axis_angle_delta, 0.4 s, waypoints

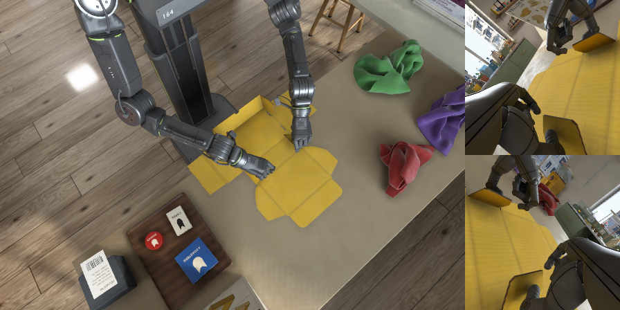R 560 -70 45, 20 8 -98, 75 63 20, 18, tips 20 20 89, 13 64 92, 5 37 63, -8 34 56, -18 33 50. L 559 91 45, 20 -8 -98, -76 62 -20, 18, tips 20 -20 89, 13 -64 92, 6 -37 62, -8 -34 55, -18 -32 50. Base. Camera 773 -297 944, -33 19 -92, 61 79 -6

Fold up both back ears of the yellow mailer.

right position: -0.1 2.8 -3.4; rotation: 0.14 -0.54 0.83 0.6; gripper: 2.2; thumb: -0.6 -0.5 0.2; index: 0.0 0.0 0.0; middle: 0.0 0.0 -0.1; ring: 0.0 0.0 -0.1; little: 0.0 0.0 0.0
left position: -0.1 -2.7 -3.4; rotation: -0.24 -0.59 0.77 0.5; gripper: 2.3; thumb: -0.6 0.6 0.2; index: 0.0 -0.1 -0.1; middle: 0.0 0.0 0.0; ring: 0.0 0.0 -0.1; little: 0.0 0.0 -0.1
base: 0.0 0.1 0.0
